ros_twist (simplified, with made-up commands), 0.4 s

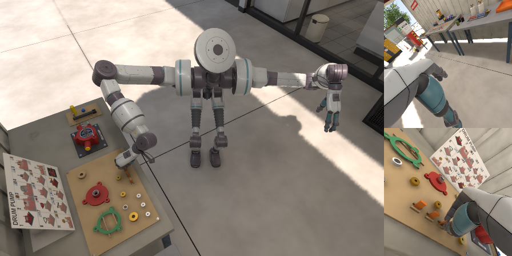R 640 -527 42, -23 -25 -94, 42 -90 14, 0, tips 21 47 152, 25 68 154, 9 54 89. L 508 568 259, 0 0 -100, -100 0 0, 119, tips 21 14 152, 30 -130 154, 6 -130 154. Base. Camera 1401 -158 1230, -66 1 -75, 2 100 0

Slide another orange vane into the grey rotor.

right_twist: {linear: {x: -0.017, y: -0.016, z: 0.087}, angular: {x: 0.00, y: 0.00, z: 0.09}}
right_gripper: {position: 0.000}
right_thumb: {thumb_x: 0.003, thumb_y: 0.001, thumb_z: 0.002}
right_index: {index_x: 0.000, index_y: 0.000, index_z: 0.000}
right_middle: {middle_x: 0.000, middle_y: -0.001, middle_z: -0.013}
left_twist: {linear: {x: 0.000, y: 0.000, z: 0.000}, angular: {x: 0.00, y: 0.00, z: 0.00}}
left_gripper: {position: 0.119}
left_thumb: {thumb_x: 0.000, thumb_y: 0.000, thumb_z: 0.000}
left_index: {index_x: 0.000, index_y: 0.000, index_z: 0.000}
left_middle: {middle_x: 0.000, middle_y: 0.000, middle_z: 0.000}
cmd_vel: {linear: {x: 0.000, y: 0.000}, angular: {z: 0.000}}
